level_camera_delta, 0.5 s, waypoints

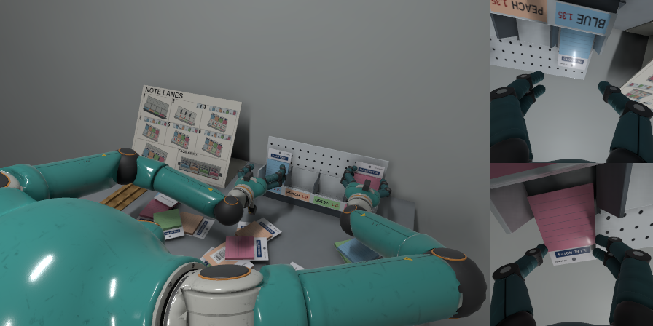R 353 556 785, 42 10 90, -89 -13 43, 69, tips 0 -45 145, 12 42 146, -12 41 147. L 59 550 819, 44 9 90, -90 12 42, 82, tips 0 50 145, 12 -49 147, -12 -49 147. Base. Camera 690, 0 54 84, 100 1 0

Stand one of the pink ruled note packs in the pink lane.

R500527500500500500486t500512499i500490499m500489499 L500500500500500500501t500501500i500500500m500500500
